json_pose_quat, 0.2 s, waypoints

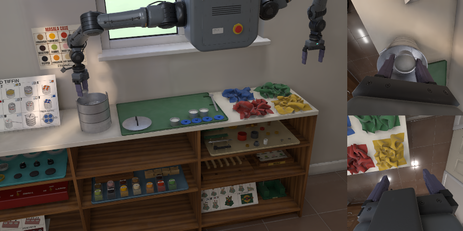R 166 -626 1125, 0 0 -100, 0 -100 0, 94. L 293 691 1054, 0 0 -100, 89 -46 0, 55. Base. Camera -1623 566 1822, 87 -17 -45, -22 -98 -4
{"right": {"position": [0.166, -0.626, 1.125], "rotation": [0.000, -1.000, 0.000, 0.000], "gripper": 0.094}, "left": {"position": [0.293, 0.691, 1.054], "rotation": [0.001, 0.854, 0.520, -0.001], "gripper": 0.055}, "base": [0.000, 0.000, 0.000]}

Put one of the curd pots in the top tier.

{"right": {"position": [0.166, -0.627, 1.125]}, "left": {"position": [0.293, 0.690, 1.034], "rotation": [0.002, 0.854, 0.520, -0.001], "gripper": 0.045}}
